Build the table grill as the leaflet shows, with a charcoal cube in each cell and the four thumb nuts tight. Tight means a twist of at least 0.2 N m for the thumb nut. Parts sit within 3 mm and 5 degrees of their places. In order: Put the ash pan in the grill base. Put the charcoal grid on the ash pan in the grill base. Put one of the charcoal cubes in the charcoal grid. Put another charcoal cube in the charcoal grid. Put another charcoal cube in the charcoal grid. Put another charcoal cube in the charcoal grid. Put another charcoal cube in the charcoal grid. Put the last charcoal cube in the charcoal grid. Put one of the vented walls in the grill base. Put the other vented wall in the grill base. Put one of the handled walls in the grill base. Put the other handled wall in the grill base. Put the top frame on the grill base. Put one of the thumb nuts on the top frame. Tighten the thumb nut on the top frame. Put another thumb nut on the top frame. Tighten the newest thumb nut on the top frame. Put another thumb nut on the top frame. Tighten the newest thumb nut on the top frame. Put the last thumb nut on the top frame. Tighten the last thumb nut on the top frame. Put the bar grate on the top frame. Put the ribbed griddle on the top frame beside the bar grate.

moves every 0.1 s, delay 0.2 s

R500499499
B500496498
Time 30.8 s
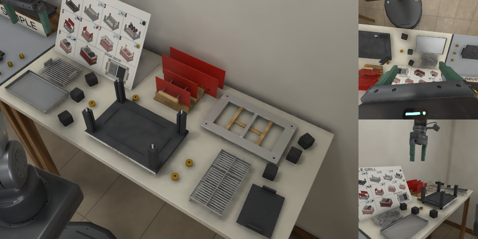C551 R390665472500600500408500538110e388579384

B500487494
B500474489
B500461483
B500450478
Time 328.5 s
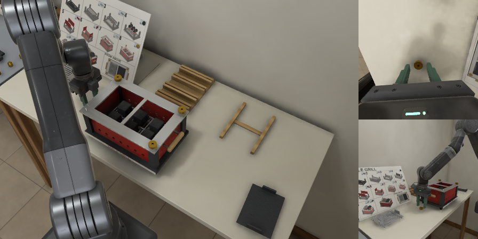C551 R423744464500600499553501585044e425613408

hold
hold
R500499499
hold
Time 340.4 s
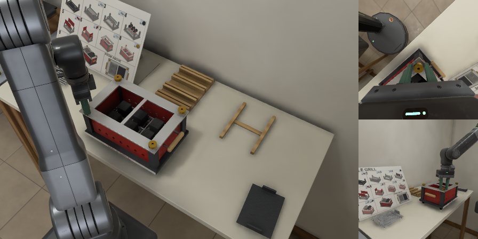C551 R430711429500600500455500589032e436584368

R501500499500447500500
R501499499500447500500
R500499499500448500500
R500499499500448500500
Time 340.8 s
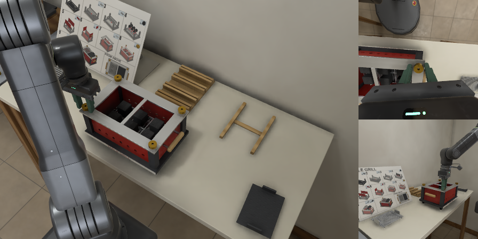C551 R430711429500600500405500530032e436584368

R501499499500447500500
R501499500500447500500
R501500500500447500500
R500500499500447500500
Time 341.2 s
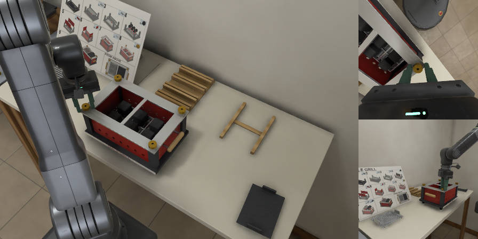C551 R430711429500600500416500445032e436584368

R501499499500447500500
R501499499500447500500
R501500499500447501500
R500500499500447501500
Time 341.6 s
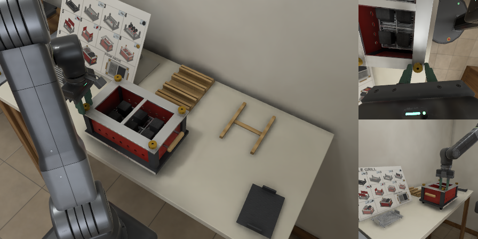C551 R430711429500600500481500402032e436584368

R501499499500447500500
R501499499501447500500
R500499499500447500500
R500500499500447500500
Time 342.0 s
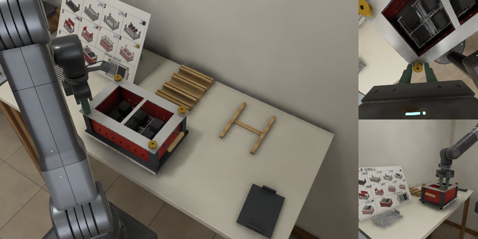C551 R430711429500600499557499418032e436584368

R501500499500447500500
R501500499500450500500
R501499499500461500500
R501499500500474500500
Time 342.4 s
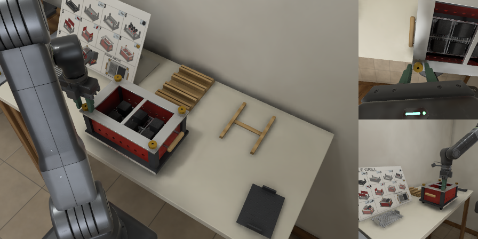C551 R430711429500600500597499474032e436584368

R501499499500486501500
hold
hold
hold
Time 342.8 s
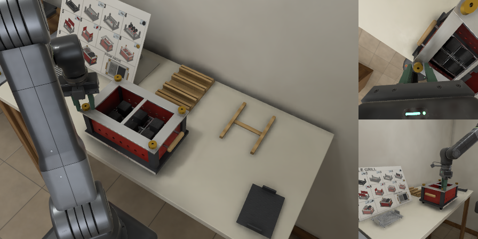C551 R430711429500600500598500517032e436584368

R500500500500509500467
R500500500500520500500
R501500499500535500500
R501499499500547500500
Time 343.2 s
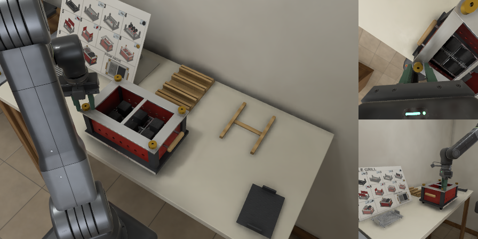C551 R430711429500600500599500512032e436584368

R501499499500552499500
R501499499500553499500
R501500499500553500500
R501500499500553500500
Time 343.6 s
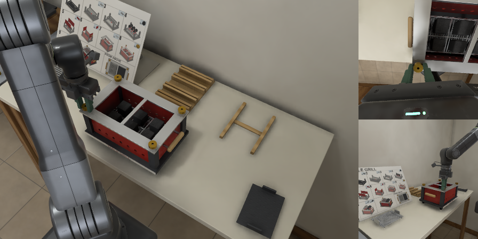C551 R430711429500600499582500442025e436584368

R501500499500553500500
R501500498500553500500
R502500498500553499500
R502500498500553499500
